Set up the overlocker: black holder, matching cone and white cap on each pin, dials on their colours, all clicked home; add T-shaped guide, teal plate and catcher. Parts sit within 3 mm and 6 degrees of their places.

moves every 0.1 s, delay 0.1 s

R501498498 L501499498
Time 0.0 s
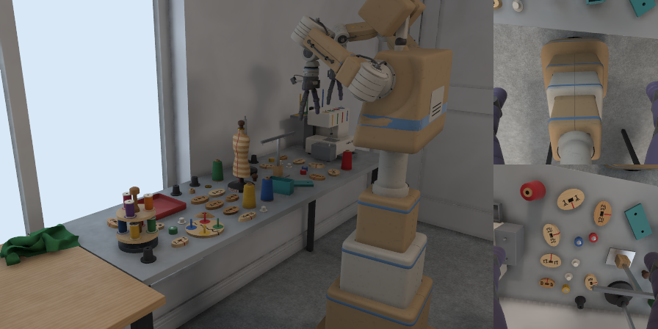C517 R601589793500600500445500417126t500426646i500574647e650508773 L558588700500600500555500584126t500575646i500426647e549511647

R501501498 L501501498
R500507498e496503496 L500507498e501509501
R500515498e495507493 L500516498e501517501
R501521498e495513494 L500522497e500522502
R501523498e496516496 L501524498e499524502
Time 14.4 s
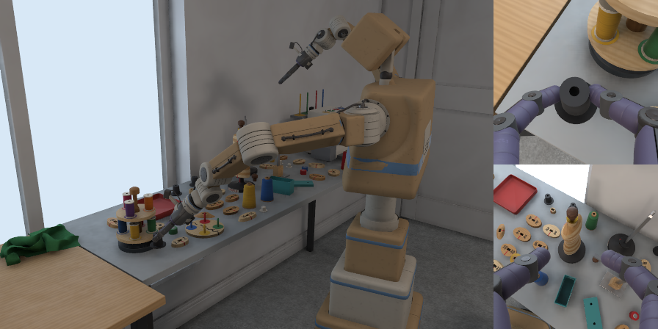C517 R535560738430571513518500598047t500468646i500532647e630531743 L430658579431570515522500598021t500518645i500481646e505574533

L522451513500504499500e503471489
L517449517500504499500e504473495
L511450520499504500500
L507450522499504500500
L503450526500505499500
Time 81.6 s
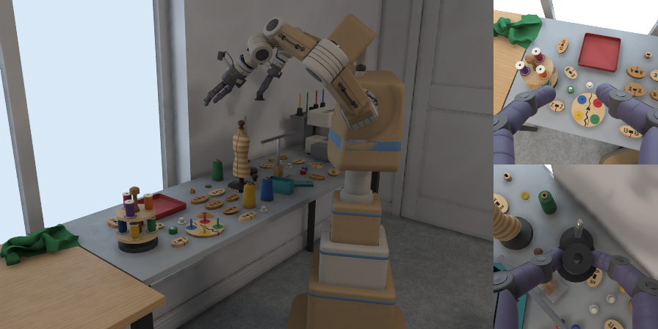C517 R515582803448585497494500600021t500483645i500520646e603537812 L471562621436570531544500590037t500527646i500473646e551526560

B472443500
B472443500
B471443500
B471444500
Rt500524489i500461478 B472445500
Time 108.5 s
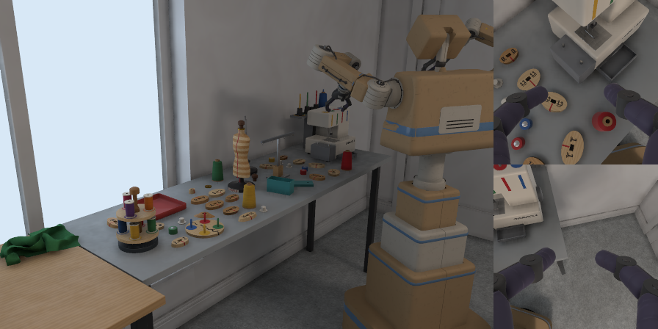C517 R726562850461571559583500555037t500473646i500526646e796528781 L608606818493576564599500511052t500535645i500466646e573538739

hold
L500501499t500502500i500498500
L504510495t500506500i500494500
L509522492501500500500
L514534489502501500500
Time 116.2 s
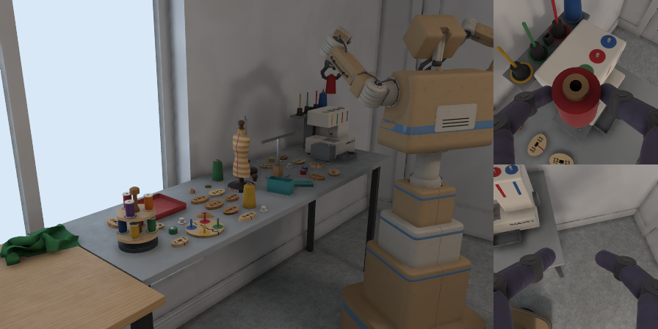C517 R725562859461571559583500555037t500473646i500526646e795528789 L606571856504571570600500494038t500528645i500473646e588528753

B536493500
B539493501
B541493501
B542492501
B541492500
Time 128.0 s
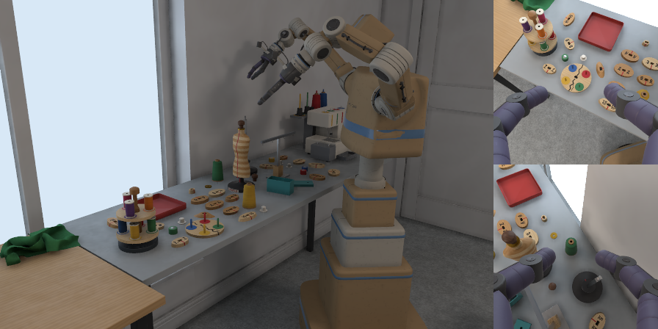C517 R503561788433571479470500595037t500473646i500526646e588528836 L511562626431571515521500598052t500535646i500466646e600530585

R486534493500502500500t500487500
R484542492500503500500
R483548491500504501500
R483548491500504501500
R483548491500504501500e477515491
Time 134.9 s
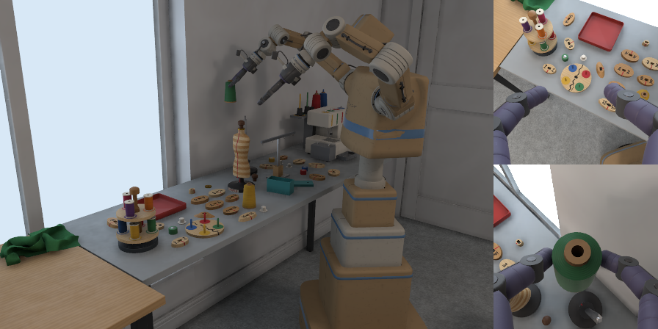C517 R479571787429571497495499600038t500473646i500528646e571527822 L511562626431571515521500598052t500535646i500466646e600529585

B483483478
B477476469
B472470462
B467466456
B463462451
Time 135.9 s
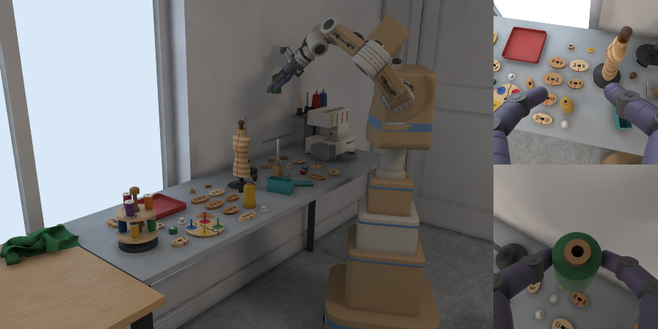C517 R542571859432571518524499597038t500473646i500528646e641527865 L524562695438571534549500587052t500535646i500466646e597530630

B463462451
B467467457
B474473465
B480479473
B486485481
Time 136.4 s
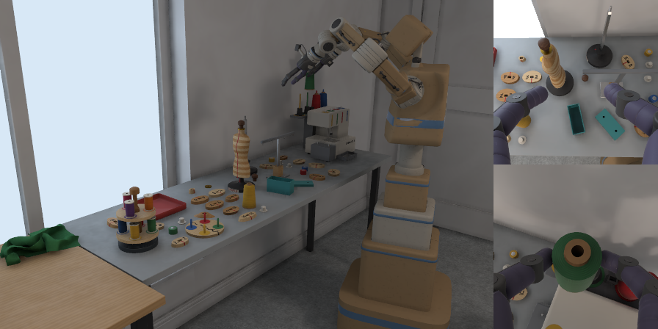C517 R584571890435571528540500592038t500474646i500528646e685527879 L541562731444571544562501578052t500535646i500466646e602529656

B493493491
hold
hold
hold
hold
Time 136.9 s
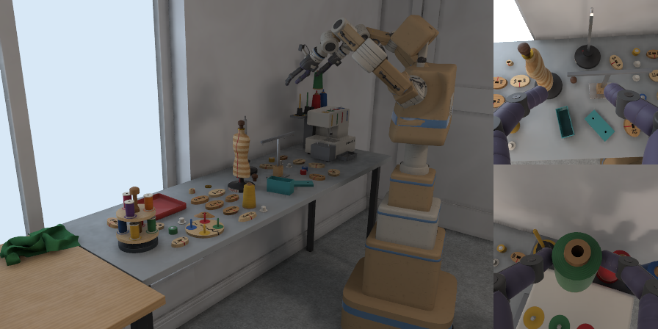C517 R597571896437571531544499590038t500473646i500528646e694527881 L545562740447571546566500575052t500535646i500466646e604530661

hold
hold
hold
R499499500
R487500505
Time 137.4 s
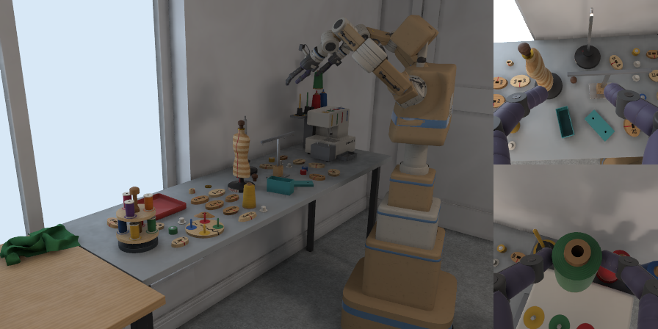C517 R597571896437571531544500590038t500473646i500528646e694527881 L546562740447571546566500575052t500535646i500466646e604529661

R475501510
R474504511500501500500
R479505509
R487506506
R494508504
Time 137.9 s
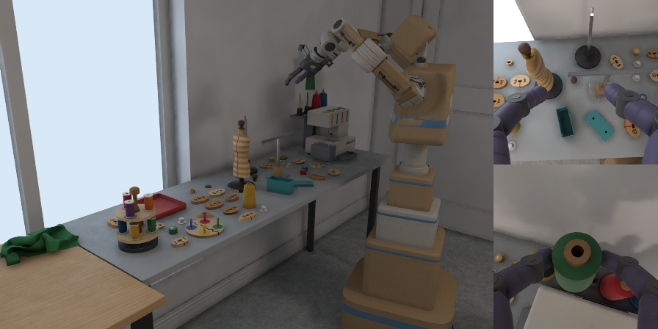C517 R585573901437571532545500590038t500473646i500528646e684528877 L545562740447571546566500575052t500535646i500466646e604529661

R499507502
R501506500
R501511500
R501517500
R502524499
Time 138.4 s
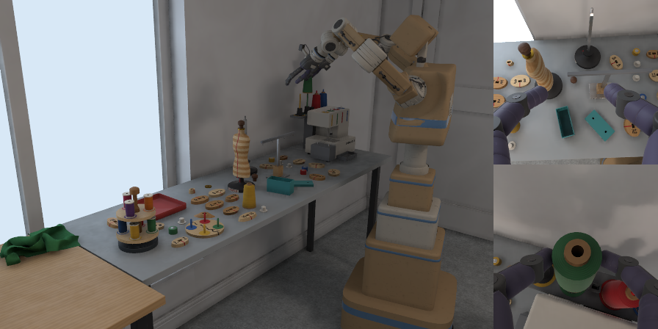C517 R583578902437571532545499589038t500473646i500528646e682531878 L546562740447571546566500575052t500535646i500466646e604529661

R502529499
R502531500
R502530500
R502530500
R502529499
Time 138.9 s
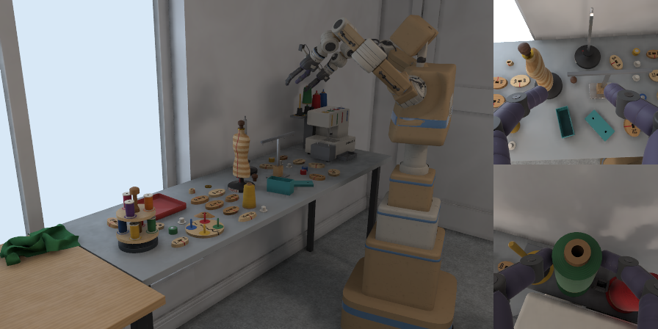C517 R583594902437571532545499589038t500473646i500528646e682539883 L546562740447571546566500575052t500535646i500466646e604529661

R502524499
R502518500
R501508500
hold
hold
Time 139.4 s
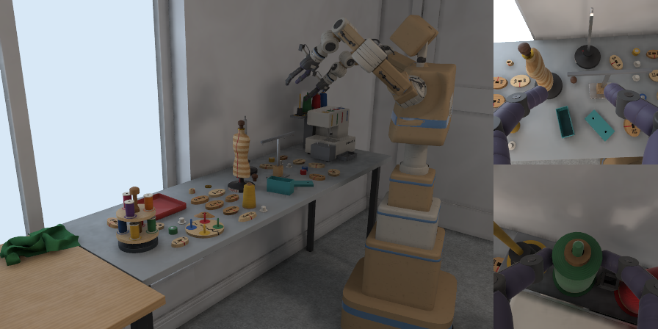C517 R583605902437571532545500589038t500474645i500528646e682545885 L546562740447571546566500575052t500535646i500466646e604529661

hold
R502502499t500511497i500483495 L497508495500498500500t500506500i500494500
Rt500499500i500499500 L492518489500496500500
Rt500498500i500502500 L488526485500494500500
Rt500496500i500504500 L485533481500492500500
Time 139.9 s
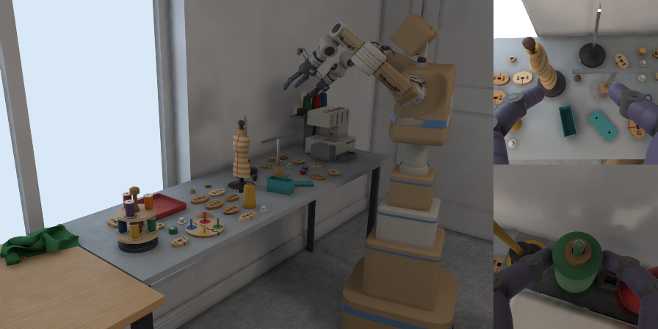C517 R583606902437571532545500589040t500472646i500529646e682545885 L543568736445571544563500578062t500540646i500462646e603532660

R501500500t500494500i500505500 L484535479500491501500
Rt500493500i500505500 L484537479500491501500
Rt500496500i500502500 L483538479500490500500
R501496499 L483538478500489500500
R501487500 L483537478500489500500e496514498
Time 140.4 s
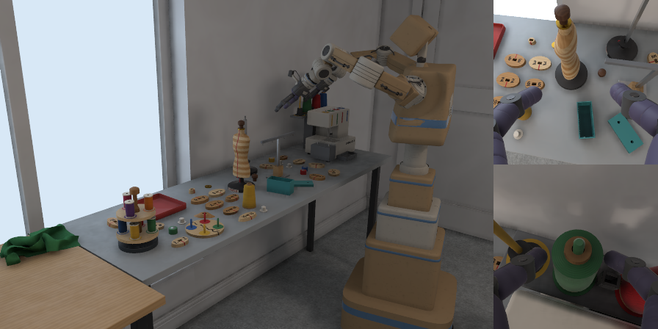C517 R583606902437571532545500589053t500465646i500535646e682545885 L533589725438571534548500588064t500540646i500460646e601543654

R503478499 L483536479500489501500e496513499
R510472496499499500500 L483537479500488501500e494513502
R517469492499497500500 L483538479500488500500
R524468488500495500500 L484536480500489500500
R530466487500494500500 L484537479500488501500
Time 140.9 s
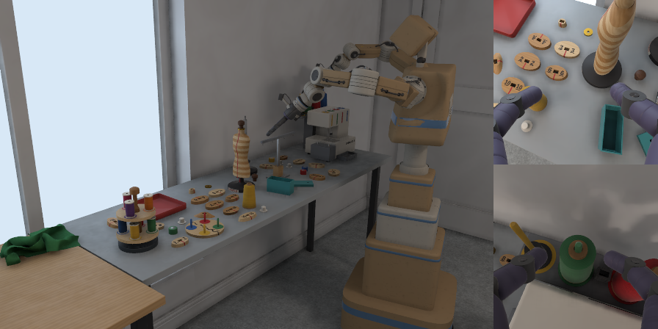C517 R588593899436571529542500591053t500465646i500534646e686539885 L522611713433571519527500596064t500540646i500460646e599551653

R531465485500493500500e529484503 L483537479500488501500
R531465485500492500500 L482537479500489501500
R530465485500492499500 L482536480500490501500e491519509
R529465485499492499500 L482537480500490500500e490520512
R529465484499493499500 L482537479501491500500e489517513
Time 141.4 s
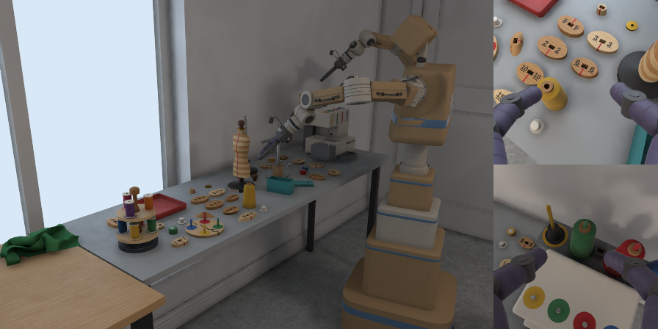C517 R603576892432570522530500595053t500465646i500534646e703532887 L513630702430571506508501600064t500540646i500460646e594560657

R528468485500494499500 L484534481501492501500e491514515
R524476488500495500500 L487527485500494501500e490512514
R518484491500496500500 L490520490500496501500e493513511
R511491495 L495511495e496509508
R504497498
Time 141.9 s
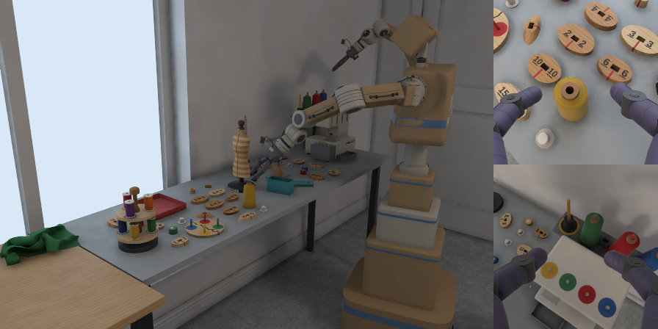C517 R616562884430570514519500598053t500465646i500534646e714529886 L504649691430571496494500600064t500540646i500460646e590568663

L501498500500500500500
hold
hold
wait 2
R502499500 L502498501
R503499500 L502498502
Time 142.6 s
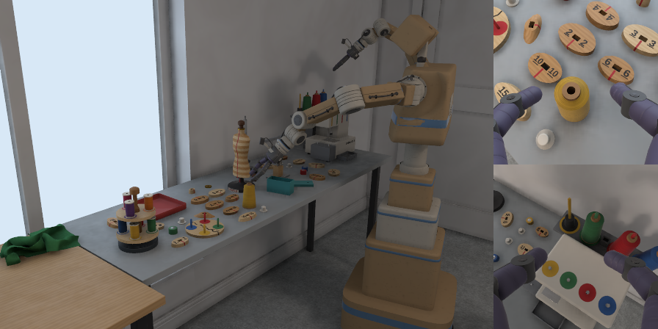C517 R616561884431571514519500598053t500465646i500534646e715528886 L504649691429571496494500600064t500540646i500460646e590568663

hold
hold
hold
L502506497
L502515495
L499520495e498516505
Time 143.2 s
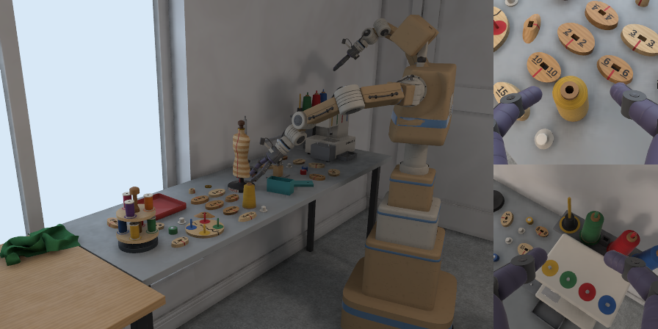C517 R617562884431571514519500598053t500465646i500534646e715528886 L504649692429571496494500600064t500540646i500460646e590569663

L495520497
L494517498
L495512499
L498506500
hold
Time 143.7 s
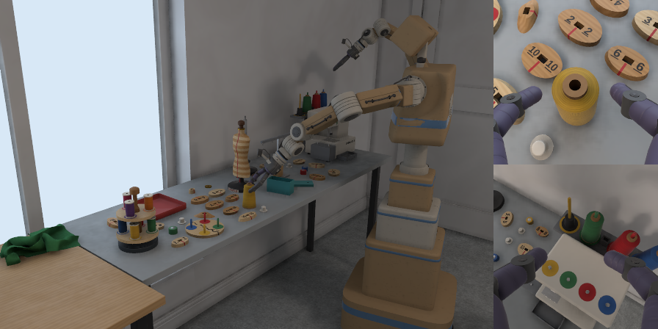C517 R617562884431571514519500598053t500465646i500534646e715529886 L501660690430571496494500600064t500540646i500460646e588575667

hold
Lt500495500i500505500
hold
Lt500495500i500505500
Lt500495500i500505500
Lt500496500i500505500
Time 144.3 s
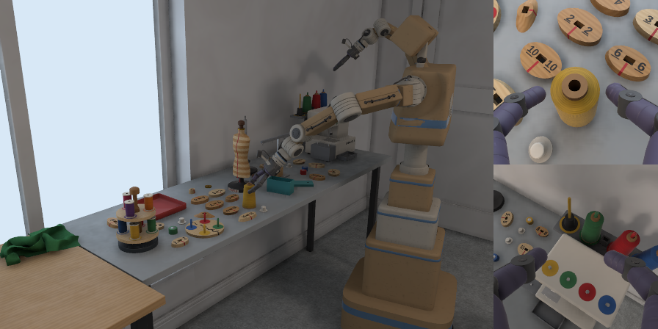C517 R617562884431571514519500598053t500465646i500534646e715529886 L501661690429571496494500600055t500536646i500464646e588576668

Lt500495500i500505500
Lt500496500i500505500
Lt500496500i500505500
Lt500496500i500505500
Lt500501500i500501500
Lt500492498i500512497
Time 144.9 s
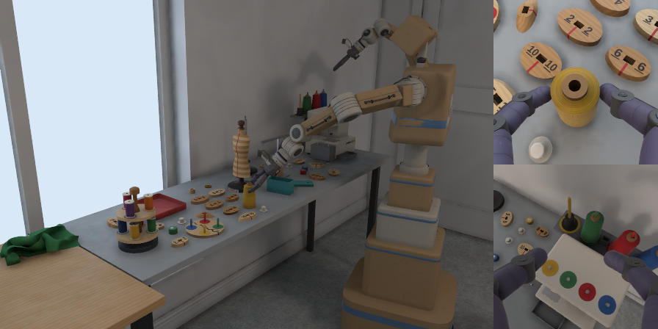C517 R617562884431571514519500598053t500465646i500534646e715529886 L501661690429571496494500600042t500529646i500471647e588576668

Lt500484495i500524492
L502497500t500477492i500532487
L505488501i500531488
L510476503500501500500t500478493i500531488
R502499500 L517467511500504500500
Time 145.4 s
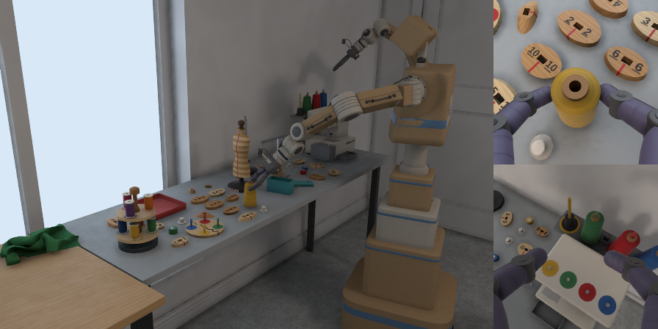C517 R616562884431571514519500598053t500465646i500534646e715529886 L502658690429571496494500600038t500528645i500473646e588575667

L522463521500506500500
L522462529500507500500
L519461535500508500500
L516462537500508500500
L515463537500509500500
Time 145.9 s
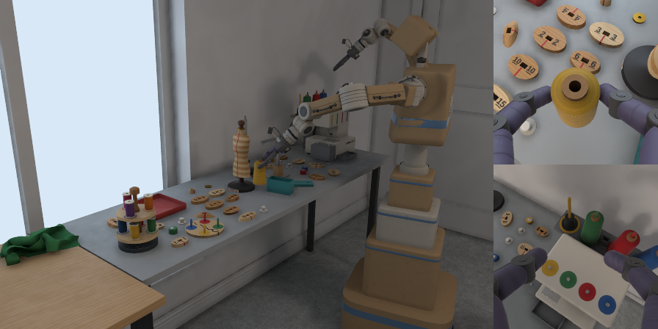C517 R617562884431571514519500598053t500465646i500534646e715529886 L512638705429570505507500600038t500527645i500473646e592566659

L513464539500509500500
L512464540500509499500
L512464540500510499500
L511465540500510500500e493480520
L510465540500509500500
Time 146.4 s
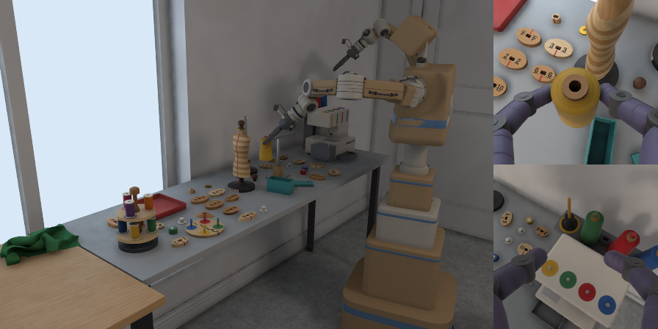C517 R617562884431571514519500598053t500465646i500534646e715529886 L518621724431571516523500597038t500527645i500473646e590557665

L510465540500510500500
L509466540500510500500
L509466540500510500500
L509466541500510500500
L509466541500509500500
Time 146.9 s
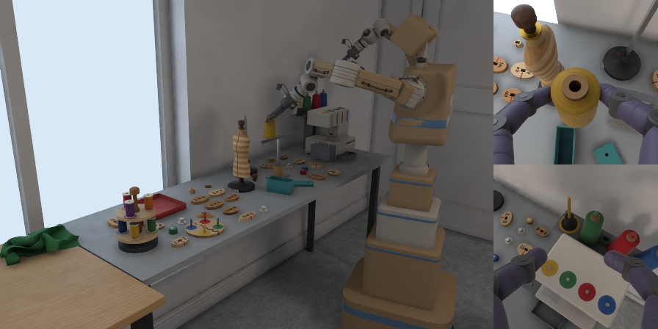C517 R617562884431571514519500598053t500465646i500534646e715529886 L523603747435571529541500591038t500527645i500473646e587547677

L509466541500509500500
L509466541501509500500
L510466541500509500500
L509466541500509501500
L509468540501508501500
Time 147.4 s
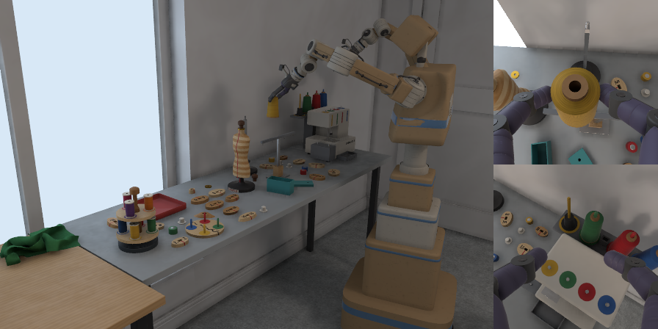C517 R617562884431571514519500598053t500465646i500534646e715529886 L528583773442571540557500582038t500527645i500473646e588537693

L509469539501507500500
L508475533500505500500
L506483524500504501500
L503491512
hold
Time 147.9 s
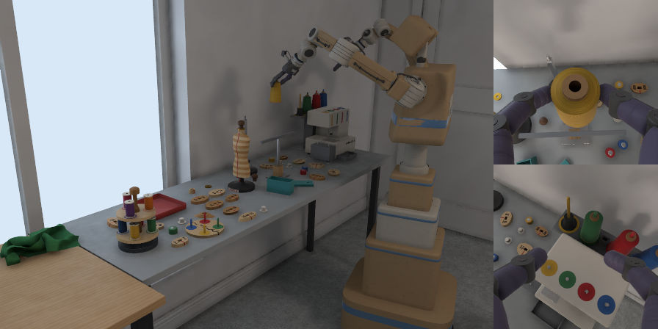C517 R617562885431571514519500598053t500465646i500534646e715529886 L532571792447571546566501575038t500527645i500473646e592530710

hold
L501499498
B500500499
B500499492
B501497479
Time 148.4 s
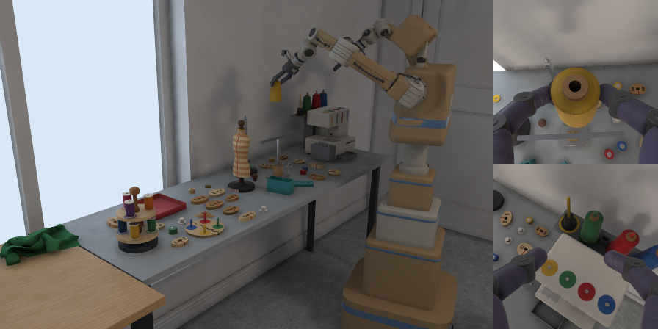C517 R617562885431571514520500598053t500465646i500534646e715529886 L532571792447571547566501575038t500527645i500473646e592530711

B501495465
B502493453
B502491442
B502490433
B502489429
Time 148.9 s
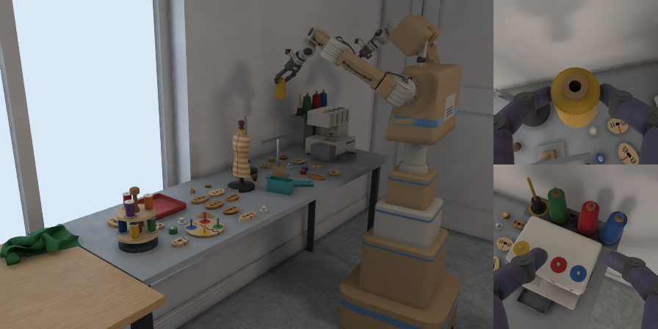C517 R637562897433571524534500594053t500465646i500534646e734529884 L539571818454571554576500565038t500527645i500473646e587530729

B502489428
B502490432
B502491438
B502492446
B501494456
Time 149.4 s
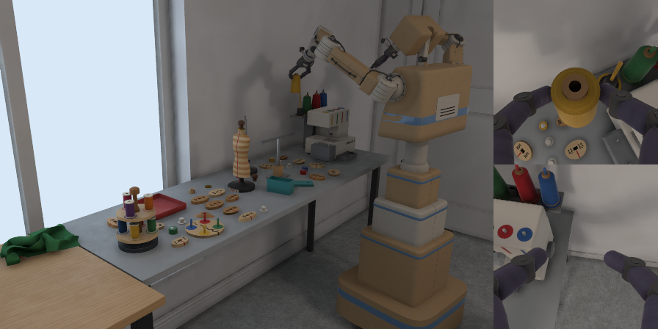C517 R680562912443571542559500581053t500465646i500534646e768529874 L564571864471571564591501541038t500527645i500473646e585530763

B501496469
B501498484
hold
hold
hold
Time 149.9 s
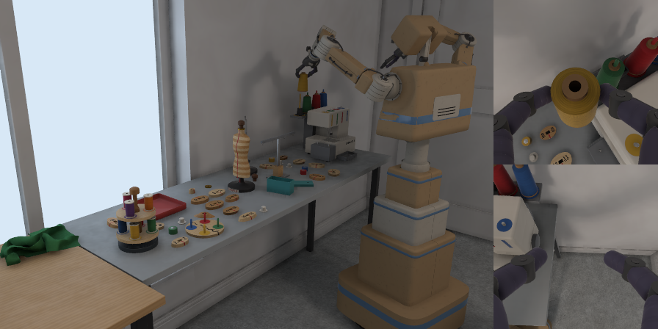C517 R692562914446571546565500576053t500465646i500534646e779529868 L573571875476571567594501534038t500527645i500473646e586530775

hold
hold
hold
hold
L499500512
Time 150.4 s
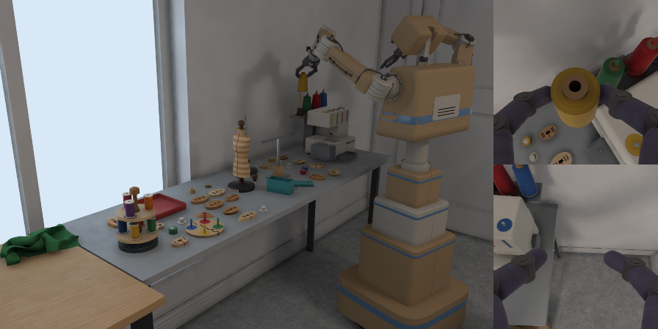C517 R692562914446571546565500576053t500465646i500534646e779529868 L573571875476571567594501534038t500527645i500473646e586530775

L499501526500501499500
L498503526
L497505520501501500500
L497506511
L498506504
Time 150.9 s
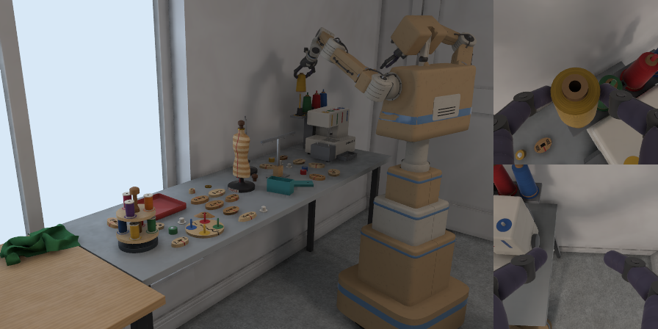C517 R692562915446571546565500576053t500465646i500534646e779529868 L572573887478571567595499532038t500527645i500473646e595533786

L499506500
L499506499
L500512498
L500518497
L500524497
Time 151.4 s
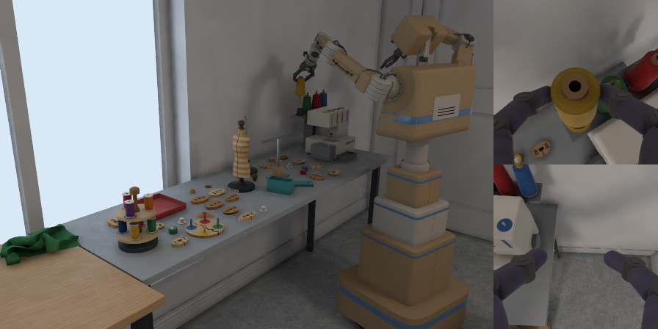C517 R692562914446571546565500576053t500465646i500534646e779529868 L571579888477571567595500532038t500527645i500473646e594536787

L500529497
L500530498
L500530498
L501531498
L500529497
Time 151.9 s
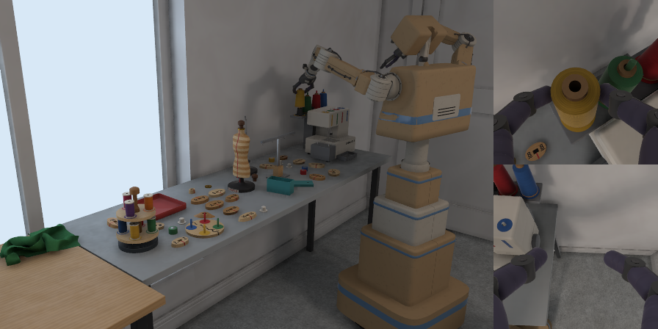C517 R692562914446571546565500576053t500465646i500534646e779529868 L571596888477571567595500532038t500527645i500473646e588544786

L500524497
L500517498
L500509498500500499500
hold
hold
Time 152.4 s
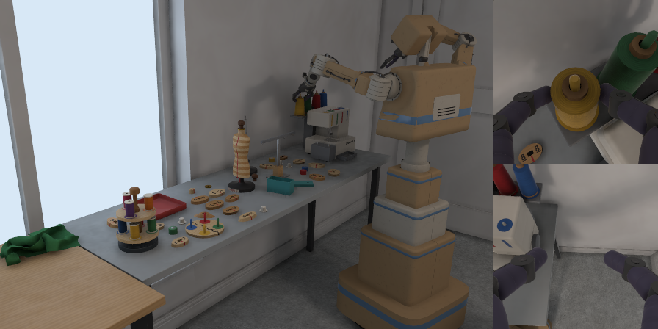C517 R692562914446571546565500576053t500465646i500534646e779529868 L571605888478570567595499532038t500527645i500473646e585550786

hold
Lt500489497i500516496
Lt500501500i500501500
Lt500502500i500498500
Lt500504500i500496500
Lt500505500i500495500
Lt500505500i500495500
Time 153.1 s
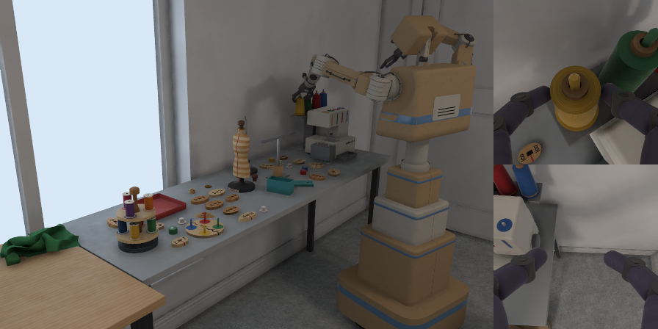C517 R692562914446571546565500576053t500465646i500534646e779529868 L571606888478571567595499532045t500531646i500470646e585550786

Li500497500
hold
L500495498
L500488498
L500482498
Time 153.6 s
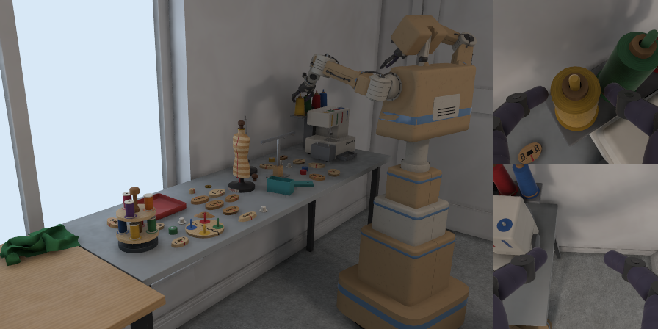C517 R692562914446571546565500576053t500465646i500534646e779529868 L571605888478571567595499532052t500535646i500466646e585550786

L500479498
L500484497
hold
L500498498
hold
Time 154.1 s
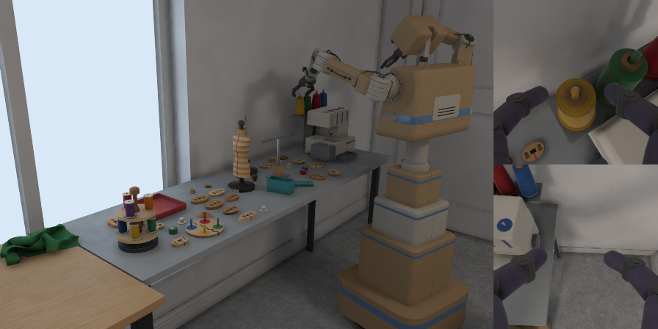C517 R692562914446571546565500576053t500465646i500534646e779529868 L571598888478571567595499532052t500535646i500466646e586546785

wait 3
L499499497
L499499496
L499499497
hold
hold
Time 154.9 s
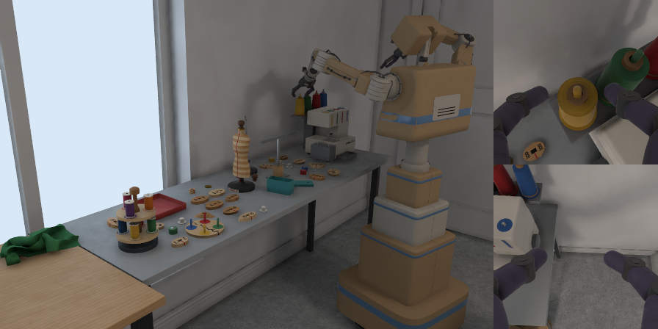C517 R692562914446571546565500576053t500465646i500534646e779529868 L571598888478571567595499532052t500535646i500466646e586546785

L503500486500499500500t500496501i500504501
L505503473500497500500
L503511463500495500500t500495500i500504500
L500520458500494500500t500495500i500505500
L497527457500494500500t500497499i500504499
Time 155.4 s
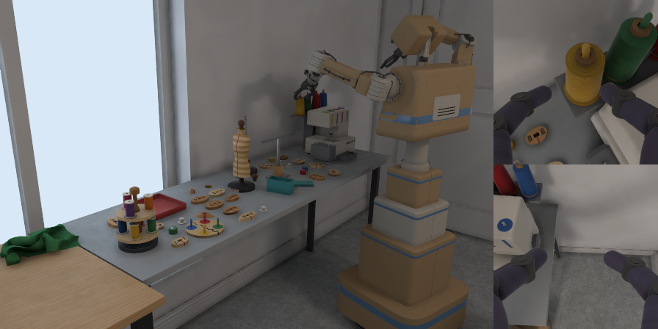C517 R692562914446571546565500576053t500465646i500534646e779529868 L572602876474570566593499537044t500530646i500470647e579545778

L495532459499493500500t500491498i500514497
L493535462499492500500t500496499i500506499
L491536463500492500500t500488497i500516495
L491537465500492500500t500503501i500495501
L490538466499491500500i500494502
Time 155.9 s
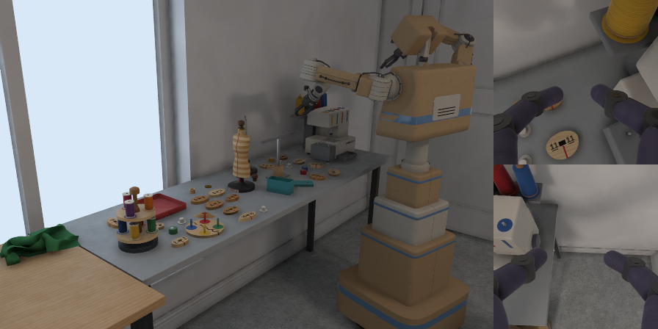C517 R692562914446571546565500576053t500465646i500534646e779529868 L568621854465570562586499550020t500520644i500483644e569553766

L489538468499491500500
L489539468500491500500
L490538468500491500500
L489539468500492500500
L489539469500492500500
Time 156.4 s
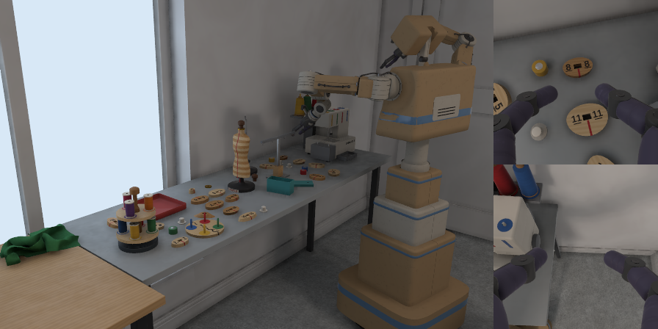C517 R692562914446571546565500576053t500465646i500534646e779529868 L562643837455571554577500564035t500526646i500475646e565565759

L489539469500493500500
L490539470500493500500
L490537471500494500500e499516489
L492531477500495500500
L495524484500497500500e501514494
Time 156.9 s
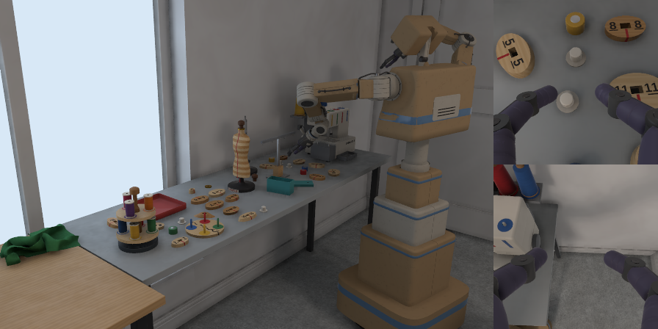C517 R692562914446571546565500576053t500465646i500534646e779529868 L556665821448571548568500574035t500526646i500475646e563577751

L498512491e501510495
hold
L501499499501500500500
hold
hold
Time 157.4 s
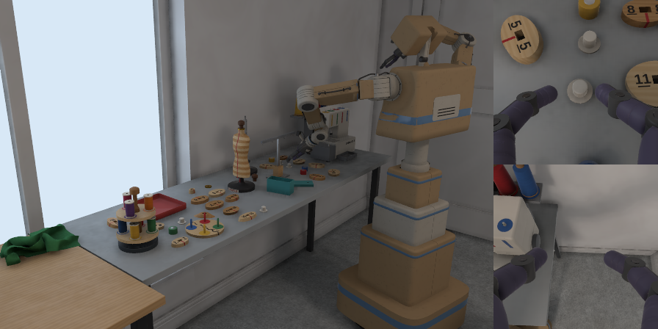C517 R692562914446571546565500576053t500465646i500534646e779529868 L555670818447571547566500575035t500526646i500475646e563581748

hold
hold
L500498500
L501498501
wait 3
L498508502
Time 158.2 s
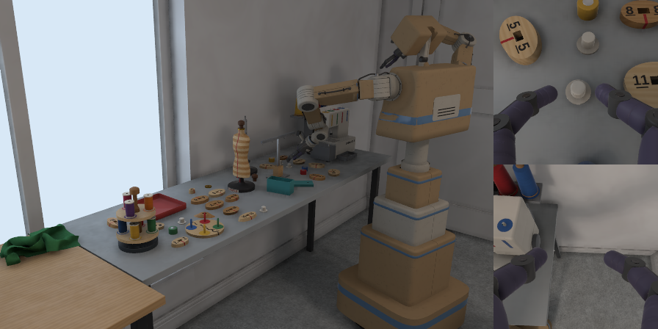C517 R692562914446571546565500576053t500465646i500534646e779529868 L555670818447571547566500575035t500526646i500475646e563581749

L496517505
L495517505
L496514504
L498507502500500500500
hold
